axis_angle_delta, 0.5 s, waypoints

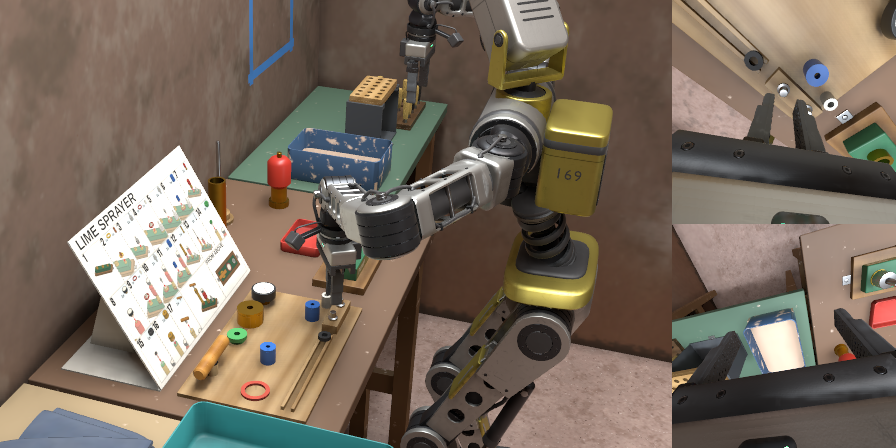R 312 -346 280, 0 0 -100, 0 100 0, 110. L 314 261 82, 0 0 -100, 53 -85 0, 23. Base. Camera -106 1689 1021, 25 -85 -47, -95 -30 4

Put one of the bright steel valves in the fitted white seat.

right position: 0.0 0.0 0.0
left position: 0.0 0.1 -3.8; rotation: 0.96 -0.12 0.27 0.1
base: 0.0 0.0 0.0
